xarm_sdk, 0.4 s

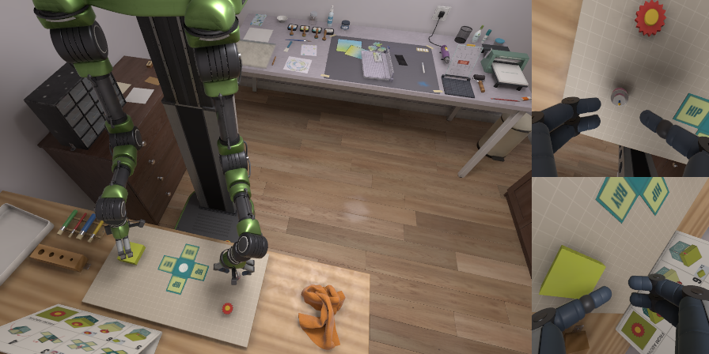R 521 -64 914, 49 18 -85, 65 57 50, 20, tips 0 -19 130, 12 18 130, -12 18 131. L 486 344 881, 2 1 -100, 25 -97 0, 45, tips 0 32 130, 12 -31 130, -12 -31 130. Base. Camera 794 527 1940, -58 -13 -81, -22 98 0
right.set_servo_cartesian([521.3, -64.2, 913.9, 149.7, 9.6, 125.6])
right.set_gripper_position(132)
right.move_thumb(0.0, -19.0, 129.5)
right.move_index(11.5, 17.6, 130.1)
right.move_middle(-11.5, 17.8, 130.5)
left.set_servo_cartesian([486.2, 344.1, 880.5, -179.9, -1.4, 14.5])
left.set_gripper_position(305)
left.move_thumb(0.0, 31.7, 129.8)
left.move_index(11.5, -30.6, 130.4)
left.move_middle(-11.5, -30.6, 130.4)
base.move(0.0, 0.0, 0.0)

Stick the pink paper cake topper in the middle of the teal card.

right.set_servo_cartesian([520.9, -65.0, 914.1, 150.8, 12.5, 130.3])
right.set_gripper_position(135)
right.move_thumb(0.0, -18.6, 129.4)
right.move_index(11.5, 17.1, 129.5)
right.move_middle(-11.5, 17.8, 130.4)
left.set_servo_cartesian([487.6, 343.9, 878.3, -180.3, 0.1, 14.3])
left.set_gripper_position(306)
left.move_thumb(0.0, 31.9, 129.8)
left.move_index(11.5, -30.8, 130.0)
left.move_middle(-11.5, -30.8, 130.0)
